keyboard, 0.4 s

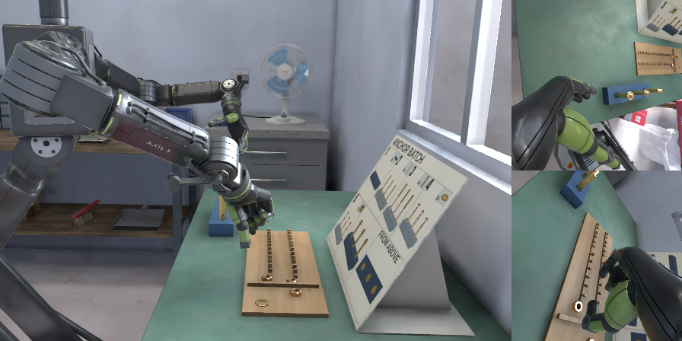R 0 357 924, 27 96 2, 18 -7 98, 24, tips 16 20 106, 17 74 108, 6 43 74, -10 40 66, -21 39 59. L -88 252 1518, -47 36 -81, -74 -66 13, 96, tips 15 12 123, 21 -106 124, 4 -106 125, -13 -107 122, -28 -104 102. Base. Camera 441, 0 23 97, 100 -2 0

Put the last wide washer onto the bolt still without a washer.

R> d16 f23 s78 k1 q7 j11
